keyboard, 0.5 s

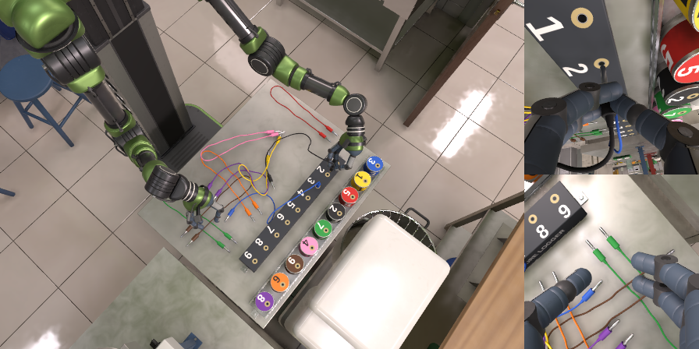R -165 1185 261, 17 91 -38, -96 7 -26, 35, tips 0 -27 146, 12 26 146, -12 26 146. L 273 1263 480, -37 83 -43, 54 -19 -82, 0, tips 0 7 144, 12 0 144, -12 -14 147. Base. Camera 1369, 1 94 33, 100 -1 0

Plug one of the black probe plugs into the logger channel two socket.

L> a6 f10 s5 q1 j1
